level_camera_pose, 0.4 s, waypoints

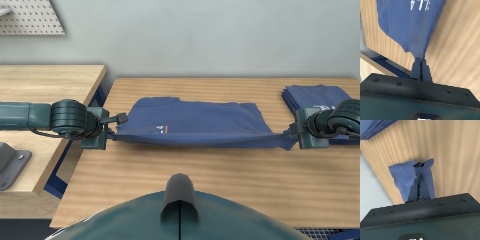R 359 441 333, 0 89 46, 0 46 -89, 4. L -229 439 328, 0 89 45, 0 45 -89, 4. Base. Head 0 48. Camera 1372, 0 74 67, 100 0 0
R590610333500589546500546411004 L443610332500589545500545411004 B500500500 E500500

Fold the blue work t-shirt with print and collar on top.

R590618324500591541500541409001 L443618323500591541500541409000
